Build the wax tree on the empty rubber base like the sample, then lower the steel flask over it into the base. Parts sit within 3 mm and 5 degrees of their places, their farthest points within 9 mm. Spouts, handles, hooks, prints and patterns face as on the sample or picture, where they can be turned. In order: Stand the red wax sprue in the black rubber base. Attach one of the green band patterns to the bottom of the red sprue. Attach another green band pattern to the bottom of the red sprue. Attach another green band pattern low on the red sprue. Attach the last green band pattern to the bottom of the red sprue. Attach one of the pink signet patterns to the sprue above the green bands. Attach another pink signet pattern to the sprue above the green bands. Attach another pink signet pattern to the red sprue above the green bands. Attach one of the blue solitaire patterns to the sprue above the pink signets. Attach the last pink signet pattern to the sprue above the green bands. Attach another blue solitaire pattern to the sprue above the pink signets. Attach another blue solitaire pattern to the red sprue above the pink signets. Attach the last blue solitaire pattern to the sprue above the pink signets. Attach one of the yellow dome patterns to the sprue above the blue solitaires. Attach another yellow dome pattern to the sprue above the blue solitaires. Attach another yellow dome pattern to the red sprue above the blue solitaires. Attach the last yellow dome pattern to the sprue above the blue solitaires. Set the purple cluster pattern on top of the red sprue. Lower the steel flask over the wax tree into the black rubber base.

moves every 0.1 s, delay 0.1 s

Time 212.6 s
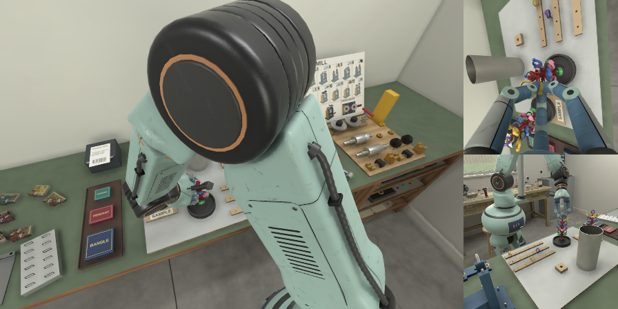C547 R465645347518579558464560429000t500494646i506505646m494505646e499523289

R500508503499505500500
R500509503499504500500
R500509502
R501507501
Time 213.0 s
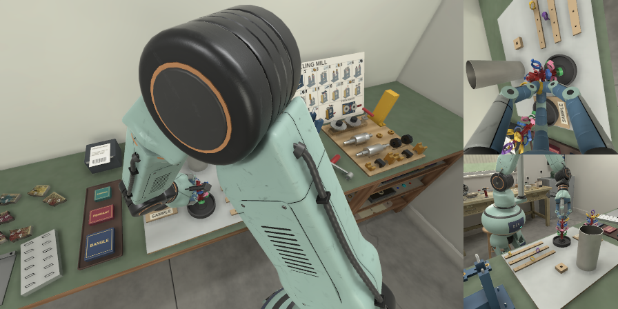C547 R465646348521579558460561432000t500492647i506504646m494505646e496525291

R502502500498496500500
R503498500498493500500
R502498500499495501500
hold
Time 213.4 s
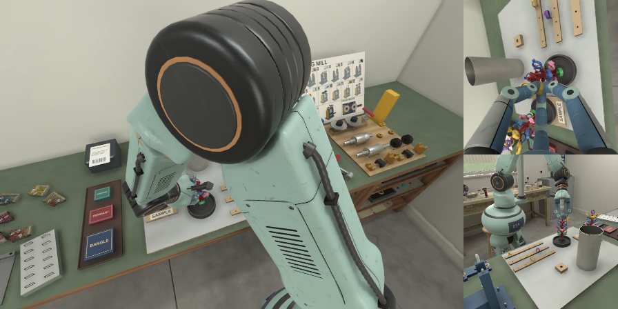C547 R466645347518579558464560429000t500493646i505504646m494505646e498523290

hold
hold
R500499500499497498500
R501499500499495497500
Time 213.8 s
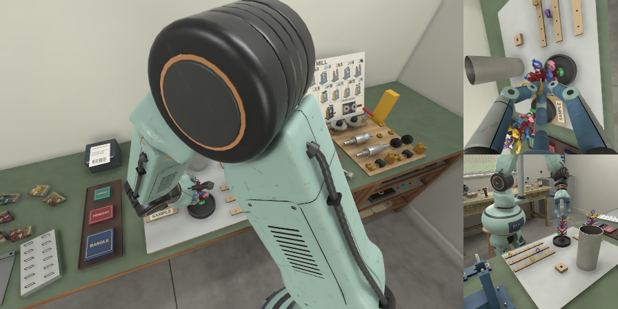C547 R466645347517580558465560428000t500494646i505505646m494505646e499523289

R500500499500497498500t500505497i494495496m506495496
Rt500497499i502499499m499499499
Rt500492500i506502500m494502500
Rt500492500i507502500
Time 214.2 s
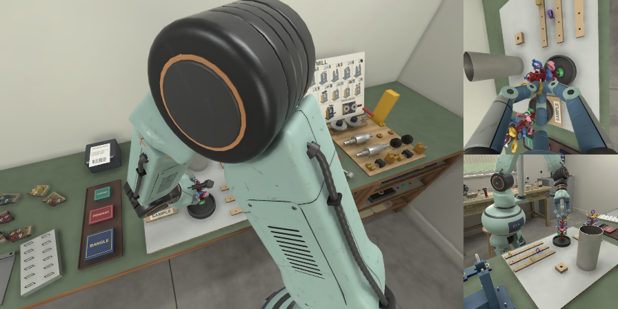C547 R466645347517579558469561427000t500493646i506505646m493505646e499523289

Rt500493501i506503501m495502501
Rt500497500i505502501
Rt500500501i502501501
Rt500499500i502501500m498501500
R500500499
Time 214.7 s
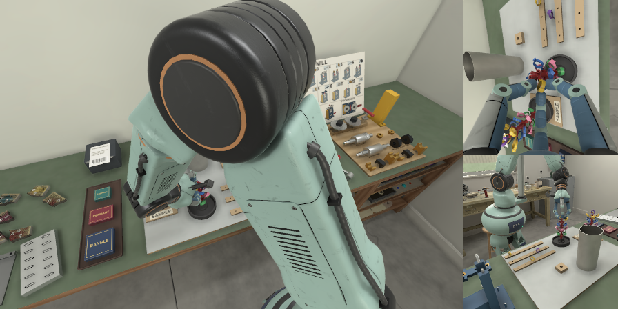C547 R466645347517579558469561427014t500485647i513508647m488507647e499523289

R500499498t500497500i502501500m497502500
R499498498
R499497498
R498496497
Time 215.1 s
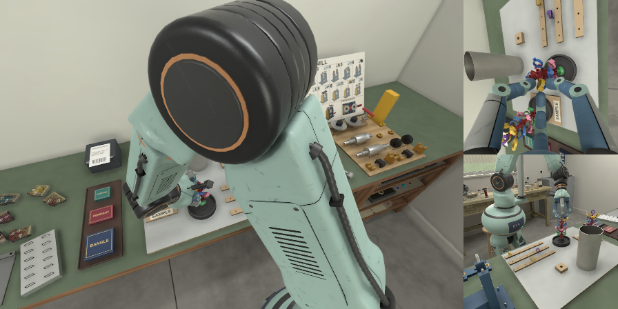C547 R466645346517579559469561427019t500482647i515509647m485509647e499523289

R498494495
R498492494
R498490493500501500500
R498488492500504502500
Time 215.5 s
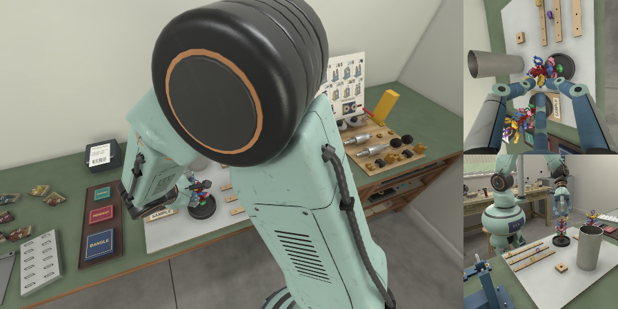C547 R465642344517579559469561427020t500482647i515509647m484509647e501521287

R499487492501509504500
R504490495502515507500
R509494501502520510500
R513498506502523511500
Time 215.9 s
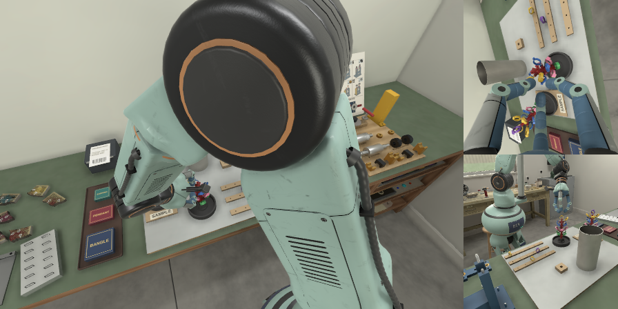C547 R466637342520580557452559435020t500482647i515509647m484509647e504519285

R514500508503525511500
R515502510504526512500
R516504512505526513500
R516505513505526513500
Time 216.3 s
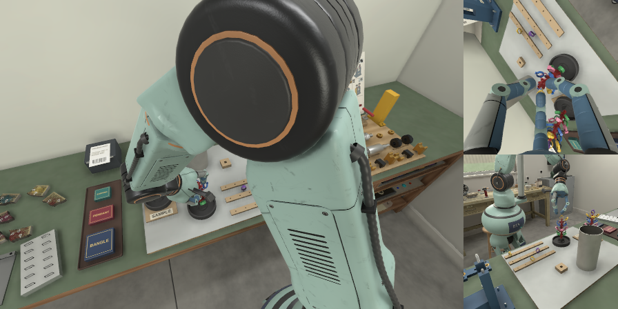C547 R471637345525581552425551457020t500482647i515509647m484509647e505519286

R517505513504527513500
R517506514504527512500
R517507515505527512500
R518507515505527512500
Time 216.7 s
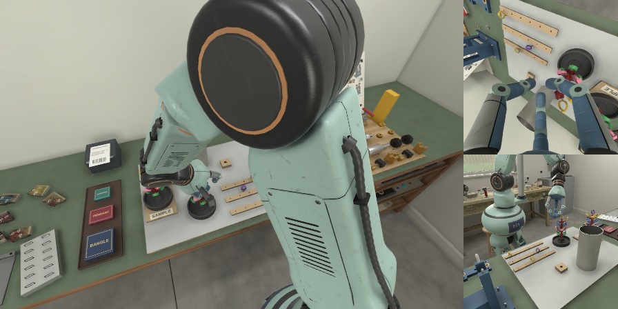C547 R480640351530584546406534500020t500482647i515509647m484509647e506520290

R518507515505527512500
R518508516505527512500
R518509516505527511500
R518509516505527511500
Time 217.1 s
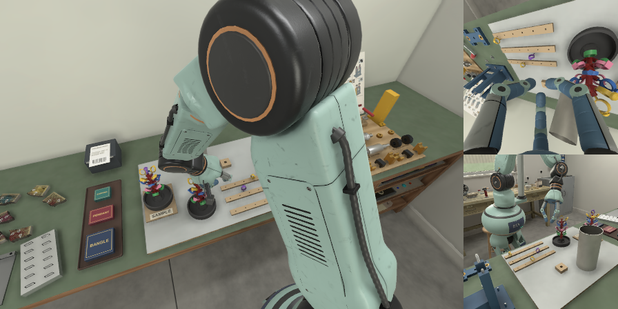C547 R488643358532586539410515541020t500482647i515509647m484509647e508521295

R518509516504527511500
R518509516504527511500
R519510516504528510500
R519510516504528509500
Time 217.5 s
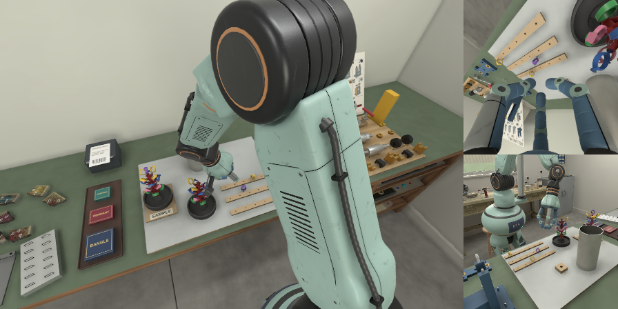C547 R496648365532590531434498575020t500482647i515509647m484509647e509524301

R518511517504528510500
R518511517503528509500
R519512517503528509500
R519513518503528509500
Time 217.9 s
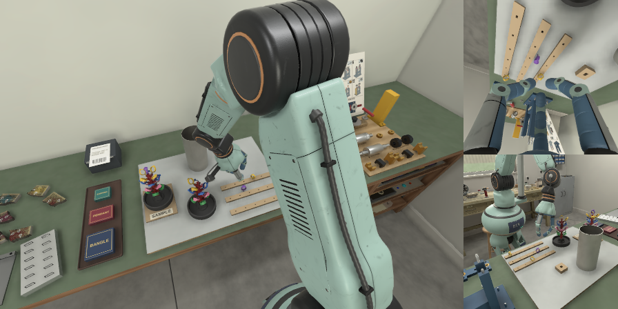C547 R504653372530593521473487595020t500482647i515509647m484509647e511527308

R519513518502528508500
R518514517501528507500
R517514516501527506500
R516515515501524506500
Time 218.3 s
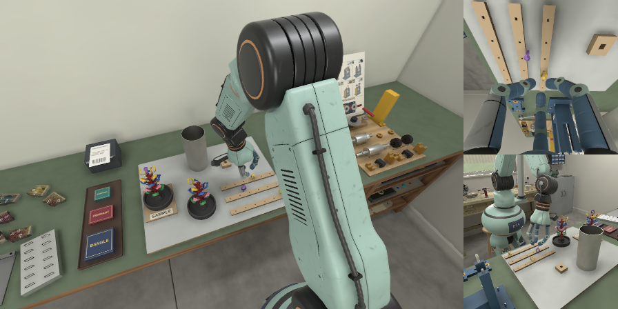C547 R512659380526596511517484597020t500482647i515509647m484509647e515532317

R513514512500520505500
R510514509500515503500
R506513506500510502500
R503508503500505501500
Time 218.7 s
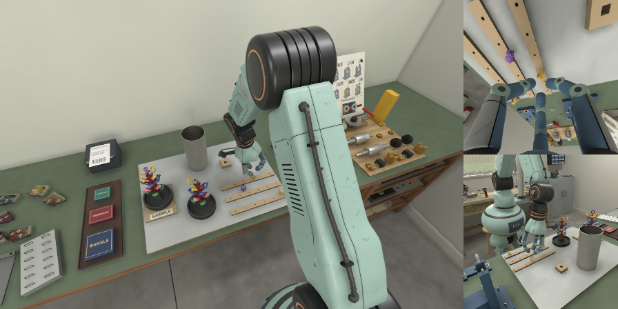C547 R518665384522597505544486589020t500482647i515509647m484509647e518538325

R501503501
hold
hold
R501506501
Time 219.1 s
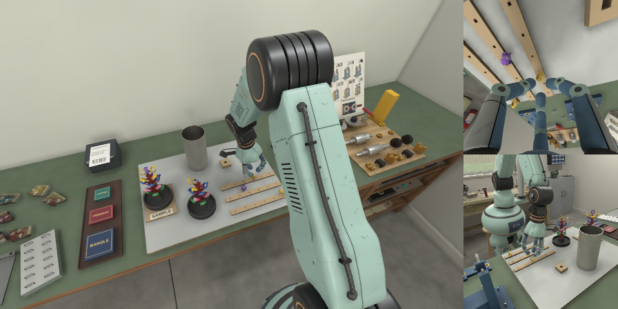C547 R518667385522598504546486588020t500482647i515509647m484509647e518540327

R501512502
R501514502501501500500
R501513500
R501511499500500500500
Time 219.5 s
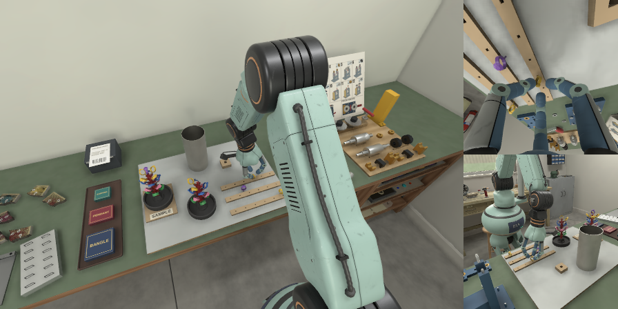C547 R518672385522598505547486587020t500482647i515509647m484509647e518542329

R501509500t500506500i496497500m504497500
R501506500
R501504500t500506500i495497500m504497500
Rt500506500i495497500m505497500
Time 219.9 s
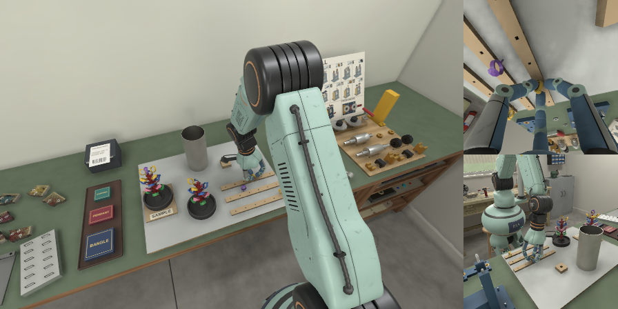C547 R519675385522598504547486587012t500487647i513507647m487507647e517545331

Rt500506500i495498500m505498500
Rt500506500i495497500m505498500
Ri495497499
R500497500t500503498i496497497m504497497
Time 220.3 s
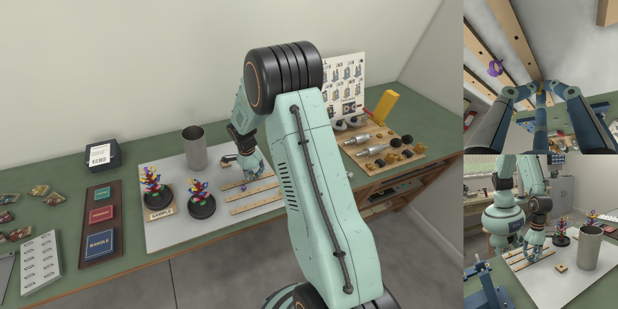C547 R519675385522598504547486587003t500492647i509505647m491506647e517545331

R500493500t500506496i492495494m508494494
R500488500t500509494i489493492m511492492
R500485500m510493493
R500485500m510493494
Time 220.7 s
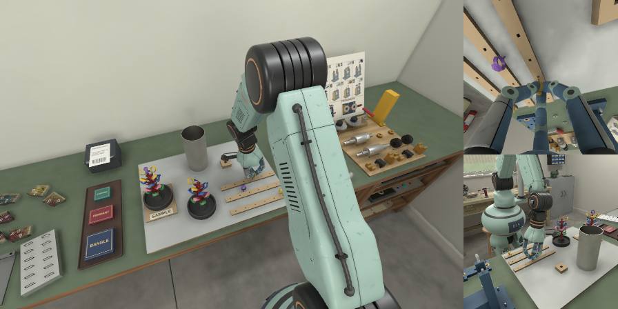C547 R519671385522598505547486587000t500493646i506505646m493505646e518543330

R500487500
R500492500
hold
hold
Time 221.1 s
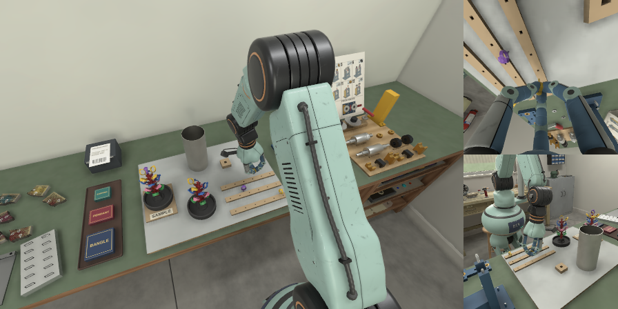C547 R519667385522598505547486587000t500494646i506505646m494505646e519540327

hold
R496491499498499500500
R490481497495499501500
R480475494490498503500
R471472492485496505500
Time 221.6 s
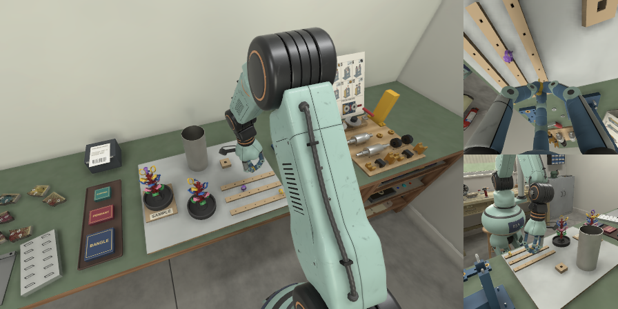C547 R517663385521598501546489588000t500494646i506505646m494505646e518538325

R465472490481496506500
R460474488479495507500
R459478487479495507500
R458480486479495508500
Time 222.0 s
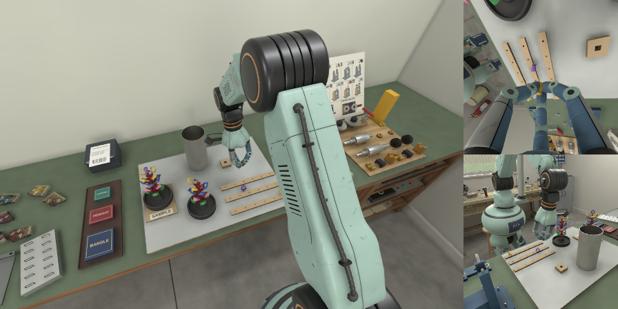C547 R504652380515597481541511590000t500494646i506505646m494505646e515540326

R457483484479496509500
R458487483479496509500
R461492482481496508500
R467497482485497507500
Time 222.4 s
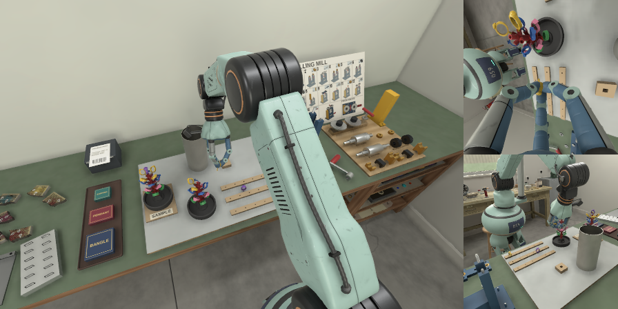C547 R484643372506587450530546584000t500494646i506505646m494505646e509549331

R478502484490499505500
R488505488494500503500
R495505493
hold
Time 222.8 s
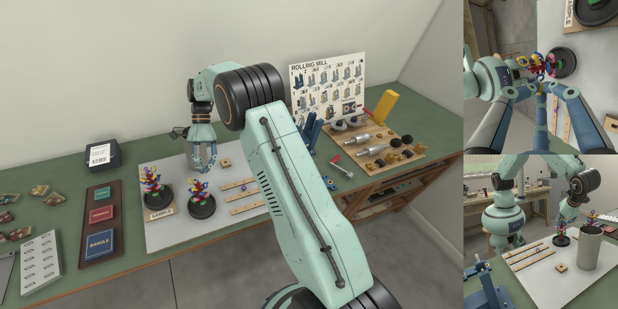C547 R474642365502578438524560576000t500494646i506505646m494505646e505555333

hold
R500500500
hold
R499501497
R499503494501500500500
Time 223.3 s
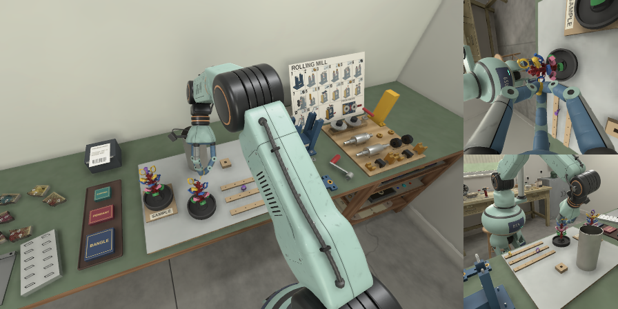C547 R473643364501577437524561575000t500494646i506505646m494505646e505555333

R498504494
R498505495
R499505497
R500505498500501500500
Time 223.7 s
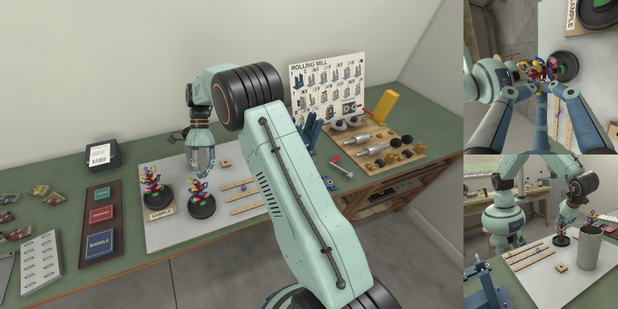C547 R472645362501578437524561576000t500494646i506505646m494505646e504554332

R500506498
R500508497501502500500
R500509497
R500510497
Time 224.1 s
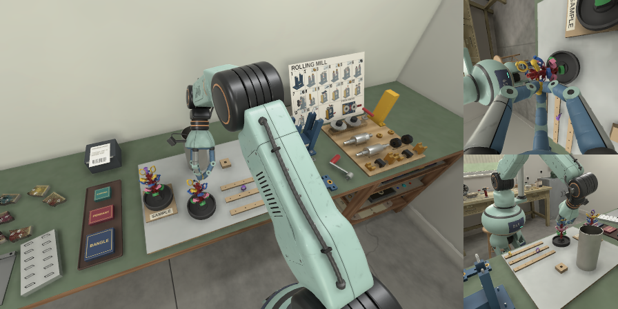C547 R472646361500578437524561575000t500492646i506504646m494505646e504553332

R500509498501501499500
R500507499
R500503500501499499500
R500499500501498500500
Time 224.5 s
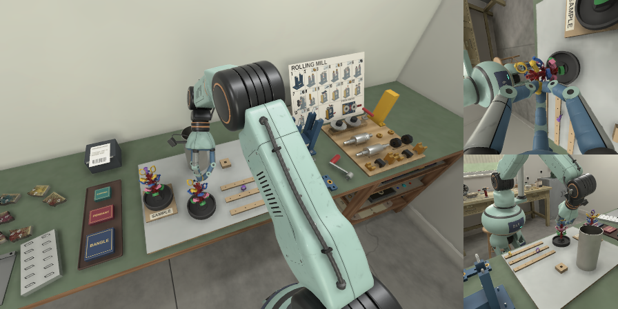C547 R472646361499578437526561575000t500491646i506503646m494504646e504553332

R500498500
hold
hold
hold
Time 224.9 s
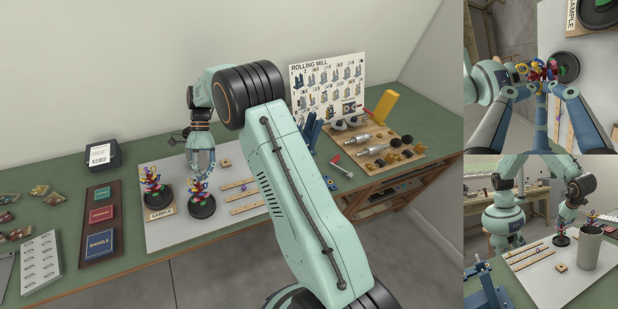C547 R472646361500578438525560576000t500493646i506504646m494504646e505553332

Rt500507496i492495495m508495495
Rt500501499i498498498m502498498
Rt500495500i504502500m496501500
Rt500493501i507503501m494502501
Rt500493501
Rm496502501
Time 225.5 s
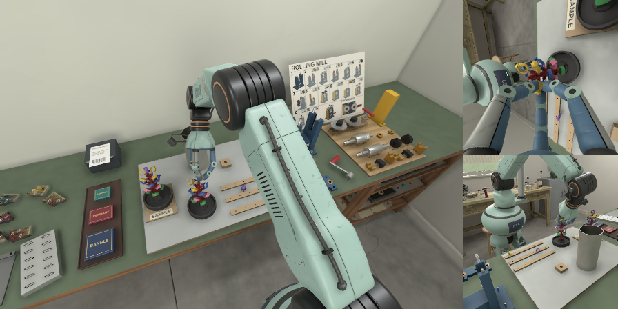C547 R472646361500578438525560576005t500489646i508506646m491506646e505553332

Rt500499500
hold
R500500501t500499500i502501500m498501500
hold
R501499502t500497500i503502500m497502500
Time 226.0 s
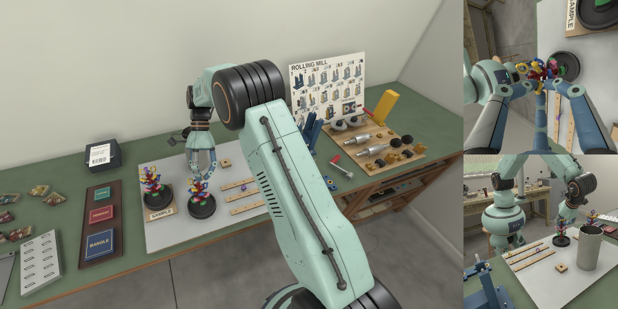C547 R472646361500578438525560576014t500485647i513507647m487507647e505553332

R501498502
R501496503
R501494504t500499500
R502492505
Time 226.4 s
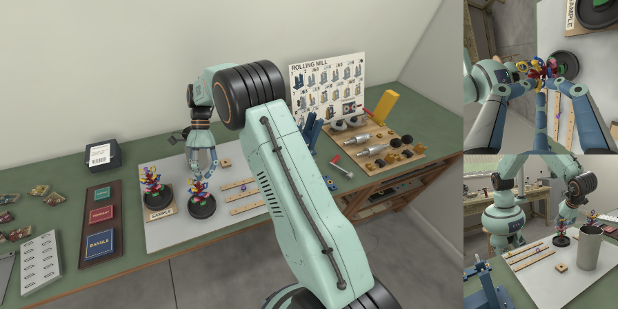C547 R472645361500578438525560576019t500483647i516509647m485509647e505553332

R502491506
R507491508501500498500
R514492510503502497500
R526496510506505494500
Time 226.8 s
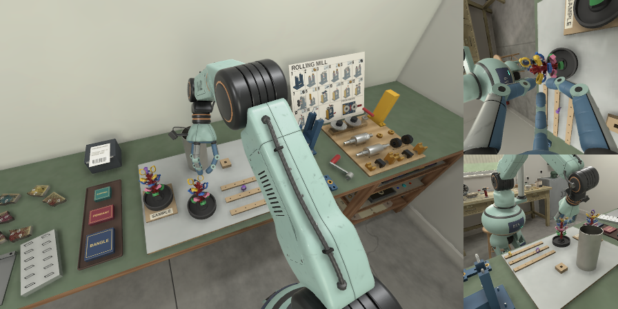C547 R474641365501579439526559576020t500482647i516509647m484509647e506552332

R541501508510508490500
R550506504512510488500
R552510502514511488500
R552513501515512488500
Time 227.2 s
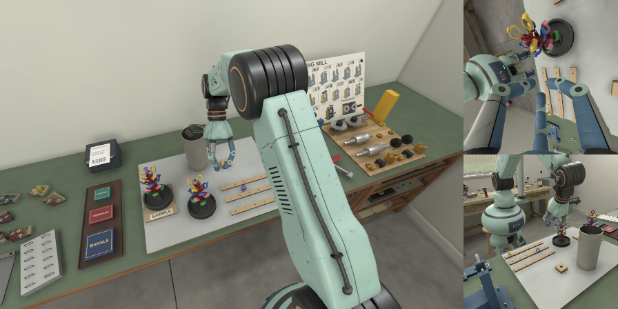C547 R487641368504585447538548579020t500482647i516509647m484509647e513544329

R552515500515513489500
R551517499515513489500
R550519498515512490500
R550520497516512491500
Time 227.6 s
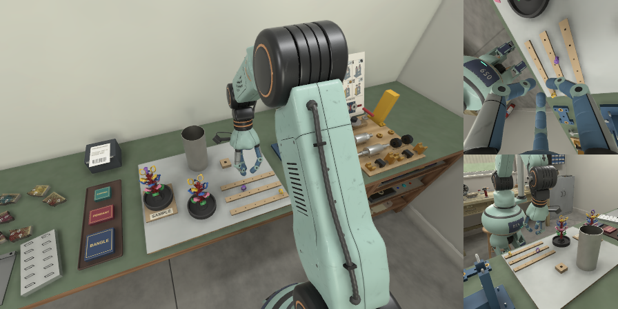C547 R513648369511594467561520576021t500482647i516509647m484509647e521535323

R549522497516513491500
R545524497514512493500
R538524498512510494500
R529523498510508495500
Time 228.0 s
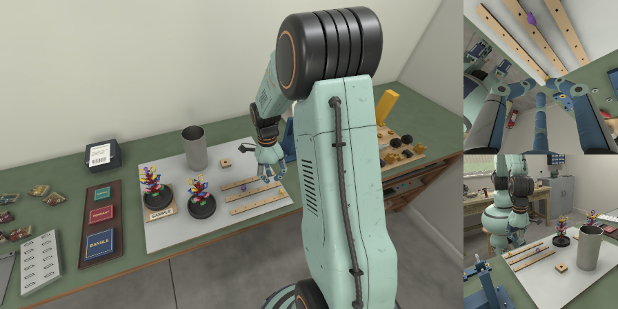C547 R534658369518597486576496565021t500482647i516509647m484509647e528531320

R517519499507505497500
R508513499
R503507500
R501502500
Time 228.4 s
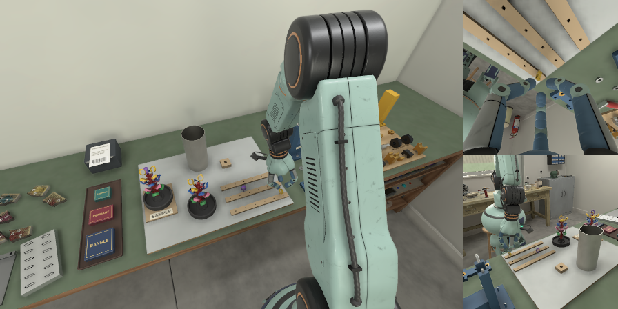C547 R543666368521598494581486557021t500482647i516509647m484509647e530533323

hold
hold
R500506500502500498500
R501512499503500497500
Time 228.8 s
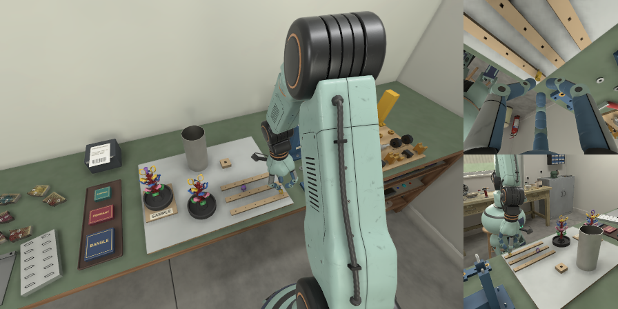C547 R544666368521598494581486558021t500482647i516509647m484509647e530533323

R501514499
R501514499
R501512499
R501508500t500506500i495497500m505497500
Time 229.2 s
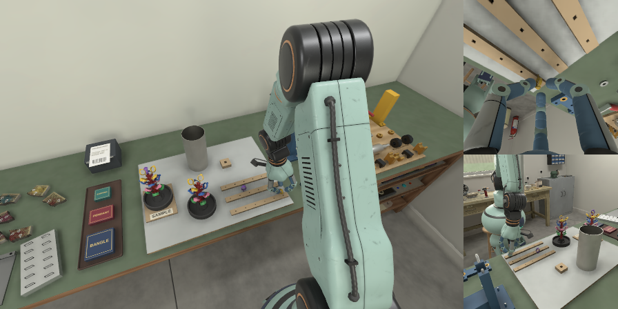C547 R544673368524597497580482557021t500482647i516509647m484509647e529536326

R501506500
R501504500t500506500
Rt500506500i495497500m505497500
Rt500506500i495497500m505497500
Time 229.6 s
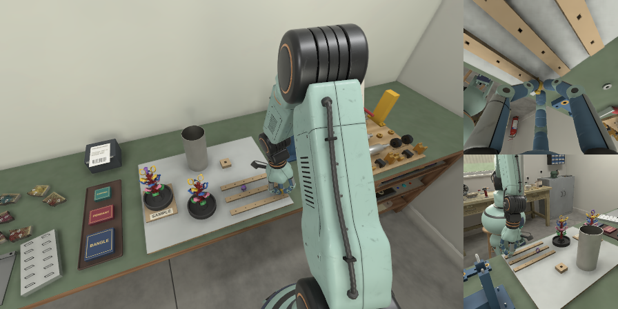C547 R545675368524597497580482557010t500488647i512507647m489507647e529538328

Rt500506500i495497500m505497500
Rt500502499i495497499m505497499
R500496500t500504498i496497498m504497498
R500492500t500507496i493495495m507495495
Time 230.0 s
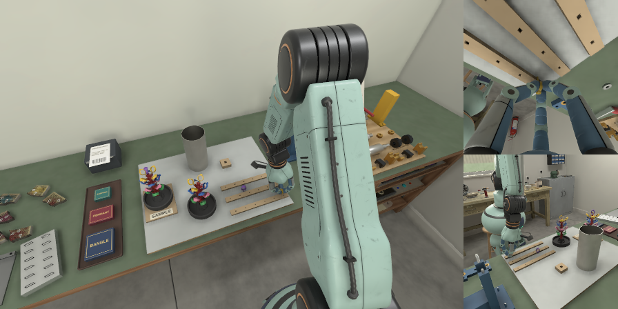C547 R545675368524597497580482557002t500491648i508505648m493505648e529538328

R500488499t500510494i489493492m511493492
R500486499
R500485500t500510495
R500487500
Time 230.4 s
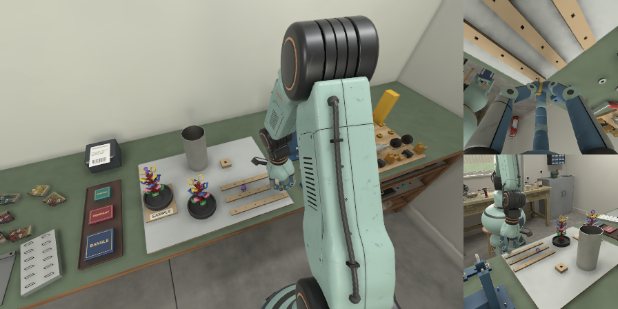C547 R544670368524597497580482557000t500493646i506504646m494504646e530535324

R500493500
R500498500i490493494
hold
hold
R495491498500502502500
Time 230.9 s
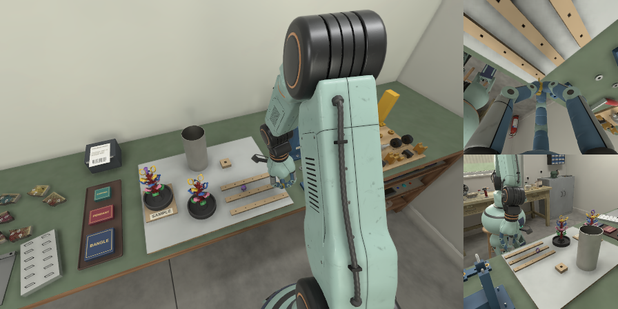C547 R545667368524597497580482557000t500493646i506505646m494504646e530532322

R488481496500505505500
R478475492501509510500
R468474489501513515500
R461475488500516519500
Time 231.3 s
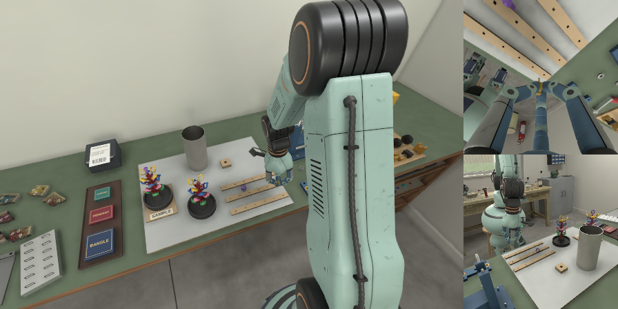C547 R539660366516599496585488551000t500493646i506505646m494504646e530528316

R458478487499517520500
R457480487498518520500
R456481487497518521500
R454483487495518521500
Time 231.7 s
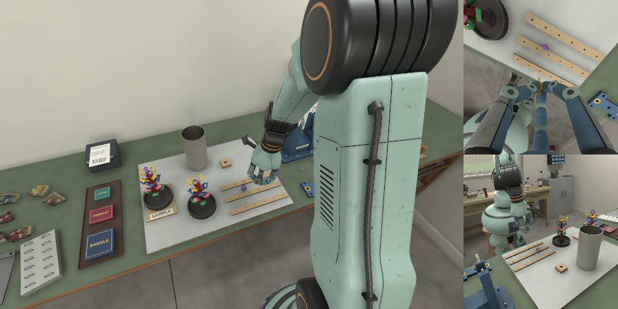C547 R518649359483598495595517525000t500493646i506505646m494504646e530521307

R454486487493517521500
R453488488492517521500
R453490489492516520500
R456494491492513518500
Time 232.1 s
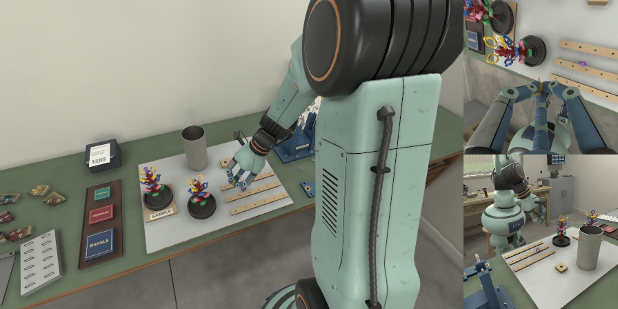C547 R500643354457590494590543501000t500493646i506505646m494504646e530519303

R462499493492511515500
R472504497494507510500
R481506500497504506500
R490504500
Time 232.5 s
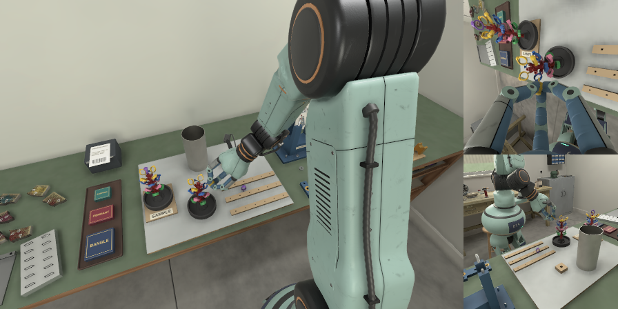C547 R482642351438578493578560482000t500493646i506505646m494504646e527521306

hold
hold
hold
R498503500498499500500
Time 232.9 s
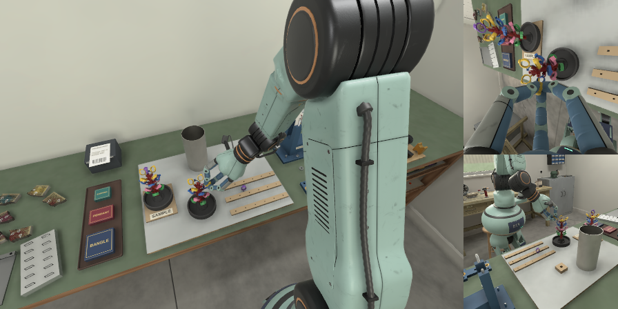C547 R481643352437577494577561481000t500493646i506505646m494504646e526522307

R495505499497498499500
R494505500498498499500
R496505501
R497505501499501500500
